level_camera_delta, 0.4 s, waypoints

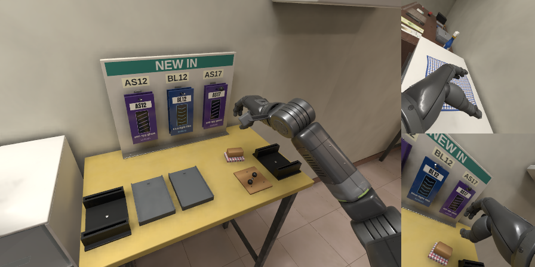R 145 320 568, -18 85 50, -21 -53 82, 33, tips 15 23 125, 24 70 126, 6 71 125, -10 40 66, -21 39 60. L -515 280 285, -39 18 90, 92 -1 40, 96, tips 15 12 123, 21 -105 124, 4 -106 126, -13 -107 122, -28 -105 102. Base. Head -24 29. Camera 500, 2 56 83, 100 -4 0

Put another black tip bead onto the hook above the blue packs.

R544598435453516488501t499501500i500500500m500500500r500500500l500500500 L500500500500500500499t500500500i500499500m500500500l500500500 B500500500
